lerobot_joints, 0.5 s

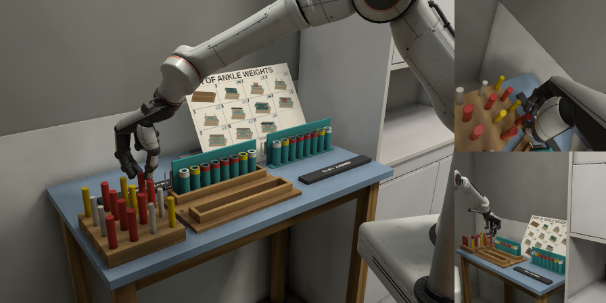R joints -59 32 86 -22 30 13, 443 633 910, 0 0 -100, 65 76 0, 19, tips 21 46 176, 34 87 178, 9 87 178, -14 57 94, -31 55 85. Torso joints 463. Base. Camera -548 593 1357, 91 -16 -38, -18 -98 -1
{"j1.pos": -59.0, "j2.pos": 32.2, "j3.pos": 85.9, "j4.pos": -21.7, "j5.pos": 30.0, "j6.pos": 12.8, "grip.pos": 14, "thumb_x.pos": 21.3, "thumb_y.pos": 46.2, "thumb_z.pos": 176.4, "index_x.pos": 33.7, "index_y.pos": 86.9, "index_z.pos": 177.8, "middle_x.pos": 8.9, "middle_y.pos": 86.8, "middle_z.pos": 177.5, "ring_x.pos": -13.8, "ring_y.pos": 56.6, "ring_z.pos": 93.6, "little_x.pos": -30.6, "little_y.pos": 55.2, "little_z.pos": 84.6, "t1.pos": 462.9, "forward.pos": 0.0, "left.pos": 0.0, "turn_left.pos": 0.0}

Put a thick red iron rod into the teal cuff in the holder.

{"j1.pos": -59.0, "j2.pos": 32.2, "j3.pos": 86.3, "j4.pos": -21.7, "j5.pos": 29.4, "j6.pos": 13.1, "grip.pos": 6, "thumb_x.pos": 21.4, "thumb_y.pos": 48.7, "thumb_z.pos": 176.5, "index_x.pos": 33.7, "index_y.pos": 81.3, "index_z.pos": 177.8, "middle_x.pos": 8.9, "middle_y.pos": 79.0, "middle_z.pos": 177.6, "ring_x.pos": -13.8, "ring_y.pos": 56.6, "ring_z.pos": 93.4, "little_x.pos": -29.9, "little_y.pos": 55.2, "little_z.pos": 84.3, "t1.pos": 462.9, "forward.pos": -0.1, "left.pos": -0.1, "turn_left.pos": 0.0}
